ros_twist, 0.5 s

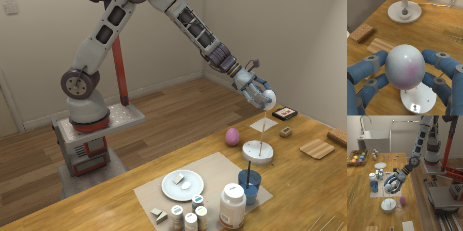R 753 560 1002, 72 38 -58, 47 -88 1, 42, tips 19 -29 146, 18 29 146, -18 30 146, -18 -30 146. Base. Camera 1319 -180 1460, -74 43 -51, 53 85 -5

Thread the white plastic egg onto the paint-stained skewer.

twist: {linear: {x: 0.000, y: 0.000, z: 0.010}, angular: {x: 0.00, y: 0.00, z: 0.00}}
gripper: {position: 0.028}
thumb: {thumb_x: 0.000, thumb_y: 0.000, thumb_z: 0.000}
index: {index_x: 0.000, index_y: 0.000, index_z: 0.000}
middle: {middle_x: 0.000, middle_y: 0.000, middle_z: 0.000}
ring: {ring_x: 0.000, ring_y: 0.000, ring_z: 0.000}
cmd_vel: {linear: {x: 0.000, y: 0.000}, angular: {z: 0.000}}
